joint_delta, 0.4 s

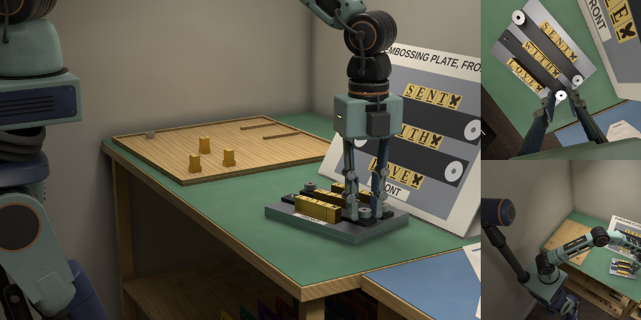R joints 40 64 -15 65 17 54 45, 452 -471 55, 0 0 -100, 98 -22 -1, 28. Torso joints 413. Base. Camera -292 -1476 498, 44 85 -28, 89 -46 -2

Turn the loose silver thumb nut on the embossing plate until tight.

R559493614496374494017500 B500500500
